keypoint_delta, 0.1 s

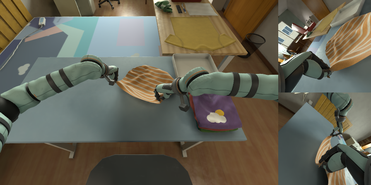R 95 479 283, 0 100 0, -84 0 54, 0, tips 9 38 102, 19 41 104, 3 48 106. L -125 502 410, 0 100 0, -39 0 -92, 0, tips 14 -33 105, 18 -42 105, 4 -35 103. Base. Head 0 50. Camera 1371, 0 83 55, 100 0 0

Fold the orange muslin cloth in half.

R495483499501501499500501497t507521489i497487493m501489495 L491481490501499500499499500t503471485i497522488m500506496 B500500500 E500499
